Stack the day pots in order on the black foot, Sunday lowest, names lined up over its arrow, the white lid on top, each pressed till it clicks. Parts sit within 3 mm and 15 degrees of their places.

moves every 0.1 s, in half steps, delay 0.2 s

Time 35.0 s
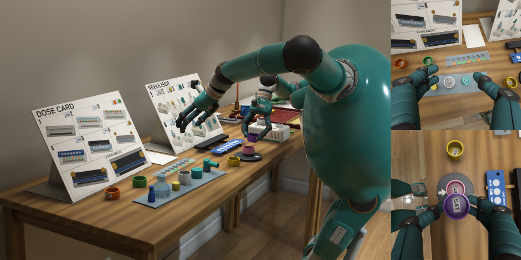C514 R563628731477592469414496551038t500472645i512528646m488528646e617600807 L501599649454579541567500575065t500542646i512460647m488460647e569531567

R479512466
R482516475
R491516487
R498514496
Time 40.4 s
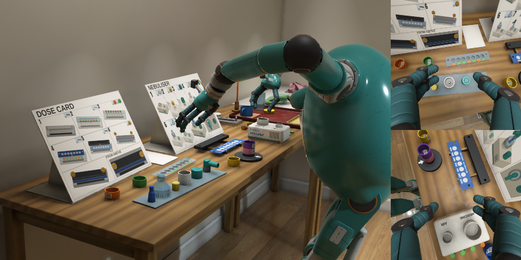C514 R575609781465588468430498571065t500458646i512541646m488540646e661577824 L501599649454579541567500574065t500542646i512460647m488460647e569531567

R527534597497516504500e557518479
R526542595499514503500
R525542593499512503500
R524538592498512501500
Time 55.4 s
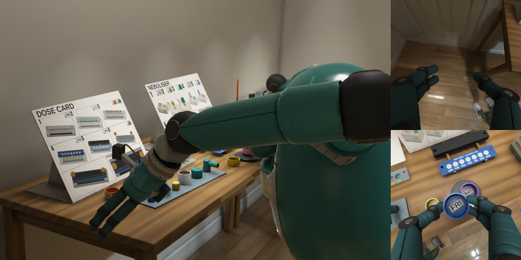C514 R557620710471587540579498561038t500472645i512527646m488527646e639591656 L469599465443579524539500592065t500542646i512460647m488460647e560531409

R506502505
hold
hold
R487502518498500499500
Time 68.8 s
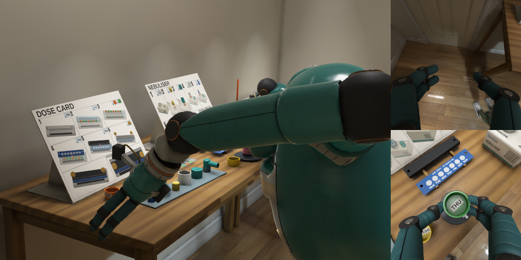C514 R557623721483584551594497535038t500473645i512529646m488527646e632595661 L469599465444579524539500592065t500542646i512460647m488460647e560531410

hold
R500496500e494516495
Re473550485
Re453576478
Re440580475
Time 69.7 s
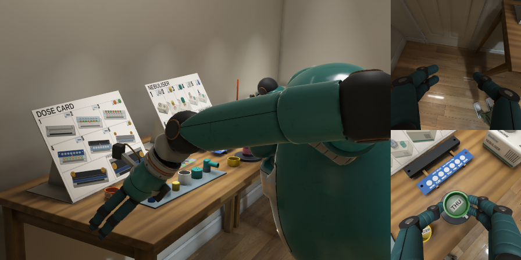C514 R557623722482584551594498535038t500473645i512529646m488527646e619612655 L469598465443579524539500592065t500542646i512460647m488460647e560531409

Re418544479
Re415536479
Re414528481
R500494497501502498500e412522482
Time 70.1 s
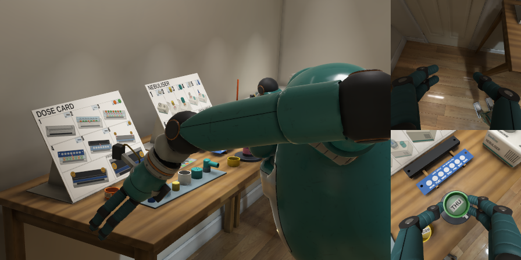C514 R557623722482584551593498535038t500473645i512529646m488527646e602624649 L469599465443579524539500592065t500542646i512460647m488460647e560531410

Re411516484
Re410508485
Re410502488
Re411494489
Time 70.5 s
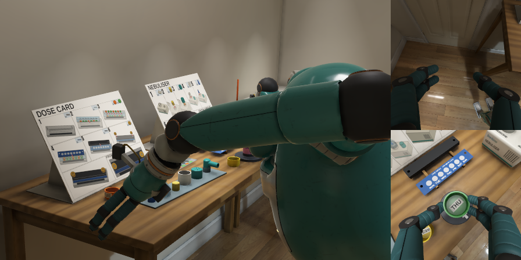C514 R557623722483584551594498535038t500473645i512529646m488527646e583630645 L469599465444579524539500592065t500542646i512460647m488460647e560531410

R501496498e411488489
Re410480491
Re413474494
Re415466495
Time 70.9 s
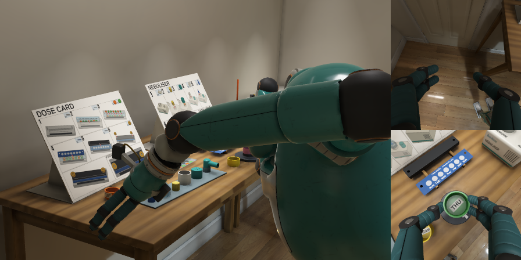C514 R557623722482584551594498535038t500473645i512529646m488527646e564629642 L469599465443579524539500592065t500542646i512460647m488460647e560531410

Re416460496
R501494498e395444496
R498494496498500499500e406440498
Rm500476493e425440501
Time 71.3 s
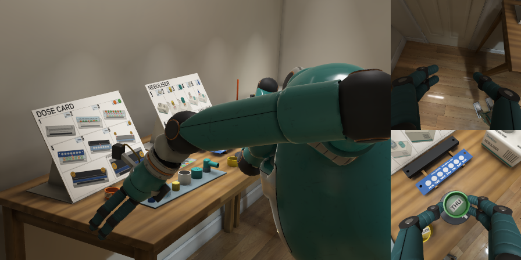C514 R557623722482584552594498535038t500473645i512529646m488527646e547624640 L469599465443579524539500592065t500542646i512460647m488460647e560531410

R501494498e426434503
Rt500526490i500479494m500479494e432430502
R500498497t500511497i500491498m500491498e456452502
R500500497t500499500i500501500m500500499e483480498
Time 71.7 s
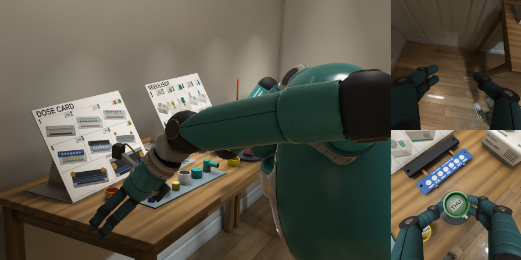C514 R557623722482584551594498535038t500472645i512529646m488527647e528610640 L469599465443579524539500592065t500542646i512460647m488460647e560531410

R501502498t500498500i500502500m500502500e498498499
Rt500498500i500503500m500503500
Rt500497500i500504500m500504500
R500500497t500490500i500510500m500511500
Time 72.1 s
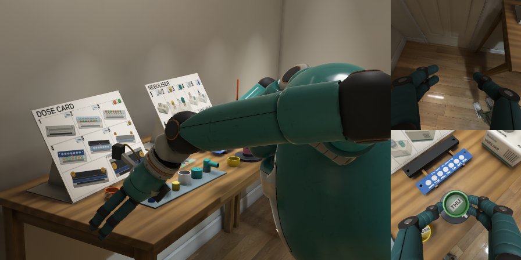C514 R557623722483584552594498535042t500470645i512530647m488528646e522604640 L469599465443579524539500592065t500542646i512460647m488460647e560531409

R503484487t500487500m500511500
R508464475t500491500
R506452466499506502500t500496500e476468503
R503452460499514502500e454442492
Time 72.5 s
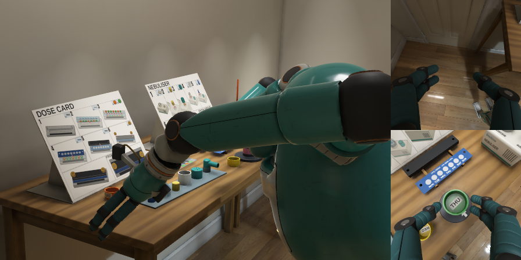C514 R557622720483584552594497535058t500461645i512538647m488536647e522604640 L469599465444579524539500592065t500542646i512460647m488460647e560531409

R496466465497524500500i500501500e444436476
R488484474496532499500e453454459
R484496481496536499500
R482502484497536500500
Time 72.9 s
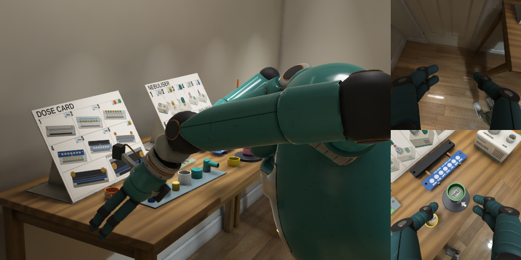C514 R558612713488584552597499525066t500457645i512540647m488540647e514594638 L469599465443579524539500592065t500542646i512460647m488460647e560531410

R482506487499536502500
R481508489499536502500
R481508489498536499500
R482510490498536499500e492504464
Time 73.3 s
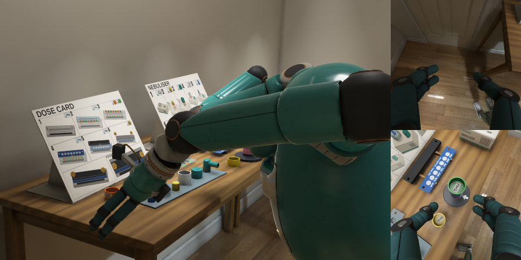C514 R555613709501586552600499498066t500457645i512541647m488540647e508590627 L469599465443579524539500592065t500542646i512460647m488460647e560531410

R482512490499536502500e496506470
R484512491497536503500e497500476
R484512491497536503500e493492481
R485514490499536502500
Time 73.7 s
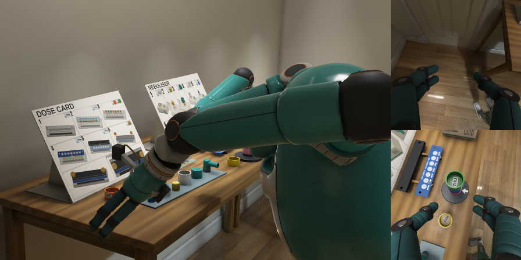C514 R551615707515587548596499471066t500457645i512541647m488540647e506590619 L469599465444579524539500592065t500542646i512460647m488460647e560531410

R485516490499536502500
R484514491499536502500
R484516491497536503500
R484516491497536503500
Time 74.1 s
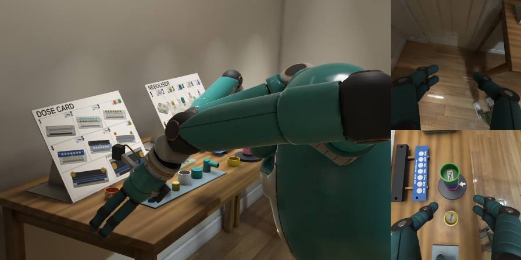C514 R548618704526588541585500447066t500457645i512541647m488540647e504589615 L469599465444579524539500592065t500542646i512460647m488460647e560531410

R484516491499536502500
R482516490500536503500
R481518489499536504500
R481518489499536504500
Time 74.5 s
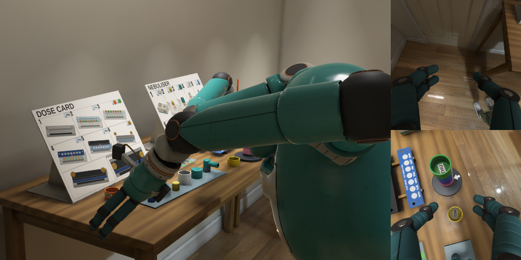C514 R545622702535589531567499426066t500457645i512541647m488540647e504587615 L469599465443579524539500592065t500542646i512460647m488460647e560531410

R481518489500536503500
R482518487500536503500
R484516488499532504500
R485514493499526504500
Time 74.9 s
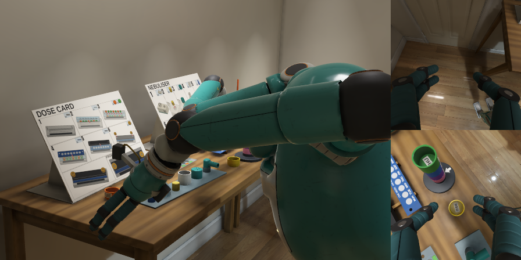C514 R541625699539590520545500410066t500457645i512541647m488540647e504586616 L469599465443579524539500592065t500542646i512460647m488460647e560531410

R491508495499516502500
hold
hold
R499522504
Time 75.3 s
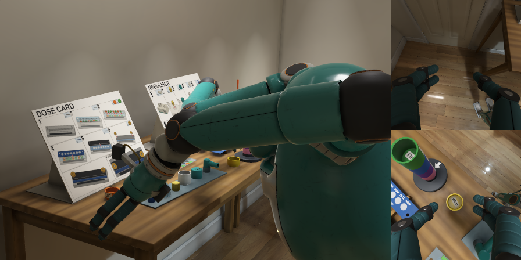C514 R538628697541591511526500404066t500457645i512541647m488540647e504586617 L469599465443579524539500592065t500542646i512460647m488460647e560531410

R499544507t500504500i500496500m500497500
R500552506t500508500i500494500m500494500
R503550505t500503500i500497500m500497500e508520499
R504548501t500509499i500493499m500493499e508518497
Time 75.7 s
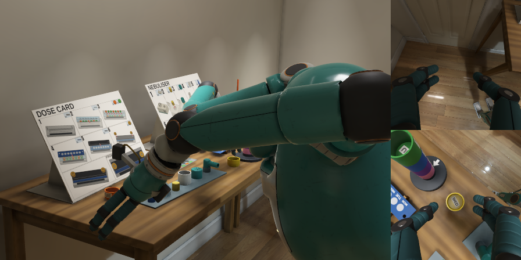C514 R538633697541591511526500403065t500458645i512540647m488540647e505588618 L469599465443579524539500592065t500542646i512460647m488460647e560531410

R504542501t500499500i500501500m500501500e510518498
R502526501i500501500m500501500
hold
hold
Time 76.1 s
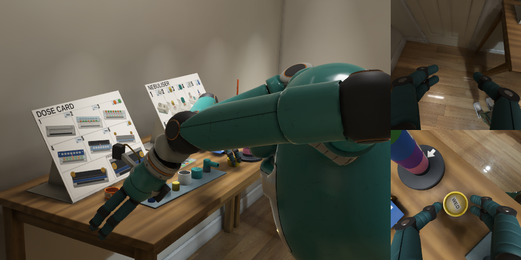C514 R539643698541591511526500403052t500466645i512534646m488534646e507592618 L469599465443579524539500592065t500542646i512460647m488460647e560531409

Rt500504500i500496500m500496500
Rt500505500i500495500m500495500
Rt500505500
Rt500505500i500495500m500495500
Rt500505500i500495500m500495500
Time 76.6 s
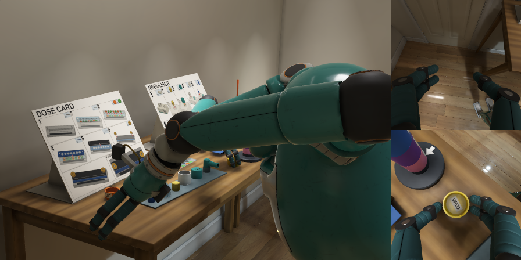C514 R539644698541591511526500403051t500466645i512533647m488533647e507593618 L469599465443579524539500592065t500542646i512460647m488460647e560531409

Rt500505500i500495500m500495500
Rt500505500i500495500m500495500
Rt500499500i500500499m500495500
Rt500506499i500496499m500496499
Rt500518495i500487497m500488497
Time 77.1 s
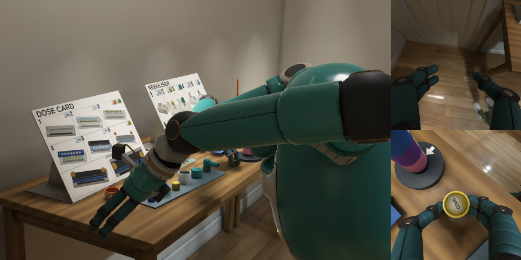C514 R539644698541591511526500403042t500470646i512529647m488528647e507593618 L469599465443579524539500592065t500542646i512460647m488460647e560531409

Rt500529489i500479494m500481494
Rt500531487i500476492m500478492
Ri500475492m500477492
hold
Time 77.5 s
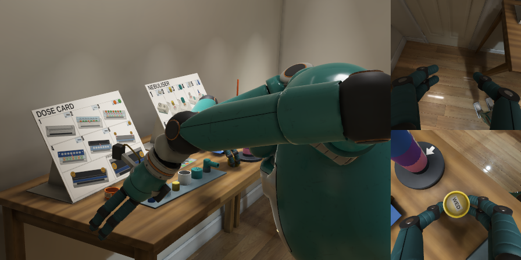C514 R539644698541591511526500403038t500473645i512529646m488527646e507593618 L469599465443579524539500592065t500542646i512460647m488460647e560531409

hold
R501474498
R501448498500498500500
R502434501500488500500
R505436504500478500500
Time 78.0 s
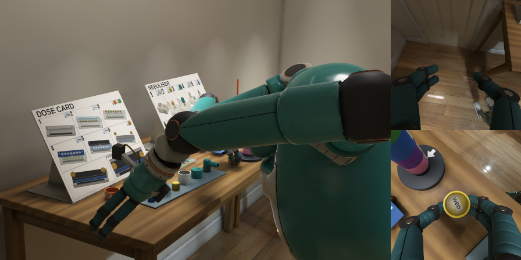C514 R539641698541591511526500404037t500473645i512529646m488526646e507592618 L469599465443579524539500592065t500542646i512460647m488460647e560531409

R508448507500470500500
R508462507498464499500
R508472507498462499500
R508476507498464499500
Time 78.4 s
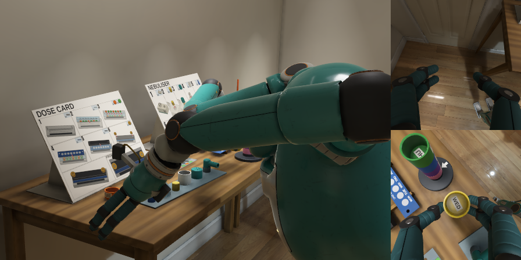C514 R540628699538591518543500410037t500473645i512529646m488526646e504587617 L469599465443579524539500592065t500542646i512460647m488460647e560531409

R508478507500464500500
R508480507500464500500
R509484505498462499500
R509486508498462499500
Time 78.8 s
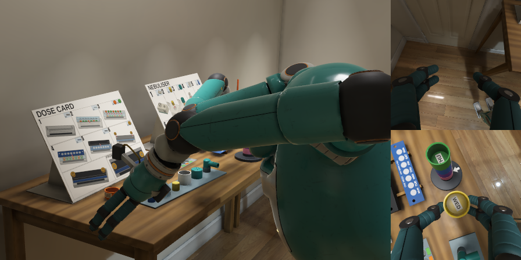C514 R541623701531591528567500425037t500473645i512529646m488526646e504586615 L469599465443579524539500592065t500542646i512460647m488460647e560531409

R509486508500464500500
R509486508500464500500
R509488508500464500500
R509490508498464499500
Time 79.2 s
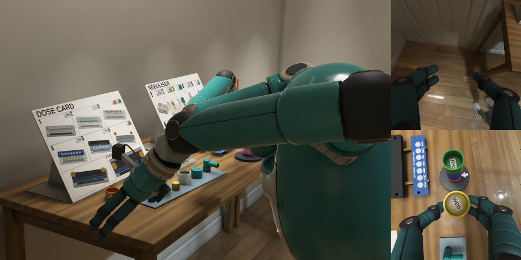C514 R543620703523591536585500447037t500473645i512529646m488526646e503586615 L469599465443579524539500592065t500542646i512460647m488460647e560531409

R508490507498462499500
R509488508500462500500
R510490506500464500500
R510490506498464499500
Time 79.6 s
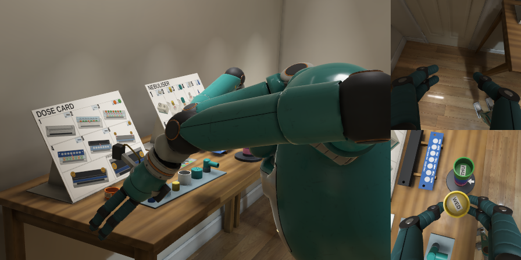C514 R544617705512591540596499473037t500473645i512529646m488526646e504586618 L469599465443579524539500592065t500542646i512460647m488460647e560531409

R511490509497464500500
R511490509499462502500
R509490508500462500500
R509490508498464499500
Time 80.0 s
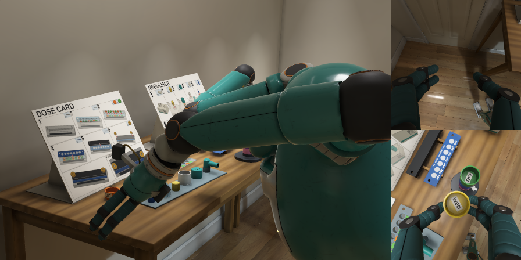C514 R547615707501591542600500500037t500473645i512529646m488526646e505586624 L469599465443579524539500592065t500542646i512460647m488460647e560531409

R511492509498464499500
R511492512499462502500e509482542
R509492511499462502500e503464542
R509490511500464500500e502456541
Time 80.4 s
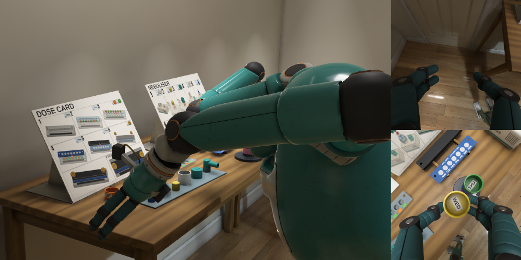C514 R548613708489591540596499527037t500473645i512529646m488526646e508586632 L469599465443579524539500592065t500542646i512460647m488460647e560531409

R511492509498464499500e506460539
R512492510498464499500e512458542
R512492510500462500500e512458542
R511494512500462500500e514458541
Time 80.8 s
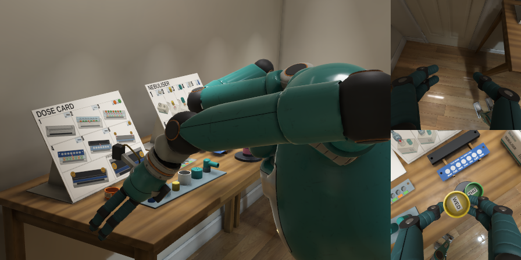C514 R550611711479591536585499553037t500473645i512529646m488526646e509578641 L469599465443579524539500592065t500542646i512460647m488460647e560531410

R511494512498464499500e517460541
R511492512498464499500e520458538
R511494512500462500500e523460538
R512494513500462500500e524460537
